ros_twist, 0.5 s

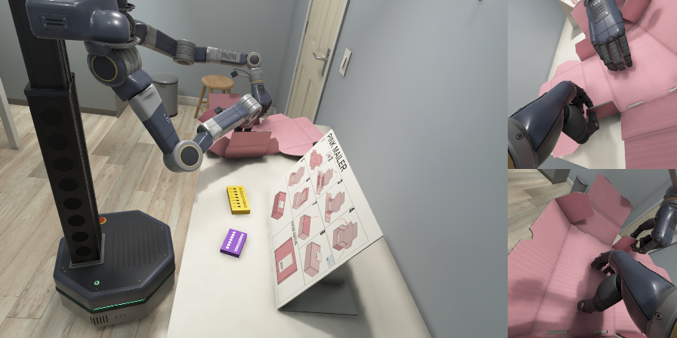R 500 -44 17, 1 0 -100, 26 97 0, 79, tips 16 1 125, 21 93 125, 3 96 125, -17 95 121, -28 94 107. L 622 99 55, 3 6 -100, -15 99 5, 0, tips 17 -38 106, 19 -52 108, 7 -44 63, -10 -42 56, -22 -41 51. Base. Camera 117 -1091 660, 34 75 -56, 94 -32 15

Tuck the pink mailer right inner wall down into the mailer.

right_twist: {linear: {x: 0.000, y: 0.000, z: 0.000}, angular: {x: 0.00, y: 0.00, z: 0.00}}
right_gripper: {position: 0.077}
right_thumb: {thumb_x: 0.000, thumb_y: 0.016, thumb_z: 0.002}
right_index: {index_x: 0.000, index_y: -0.007, index_z: 0.001}
right_middle: {middle_x: 0.005, middle_y: -0.023, middle_z: 0.001}
right_ring: {ring_x: 0.004, ring_y: -0.001, ring_z: 0.000}
right_little: {little_x: 0.000, little_y: 0.000, little_z: 0.000}
left_twist: {linear: {x: -0.080, y: 0.005, z: 0.023}, angular: {x: 0.08, y: -0.18, z: -0.13}}
left_gripper: {position: 0.000}
left_thumb: {thumb_x: 0.000, thumb_y: 0.000, thumb_z: 0.000}
left_index: {index_x: 0.000, index_y: 0.000, index_z: 0.000}
left_middle: {middle_x: 0.000, middle_y: 0.000, middle_z: 0.000}
left_ring: {ring_x: 0.000, ring_y: 0.000, ring_z: 0.000}
left_little: {little_x: 0.000, little_y: 0.000, little_z: 0.000}
cmd_vel: {linear: {x: 0.000, y: 0.000}, angular: {z: 0.000}}
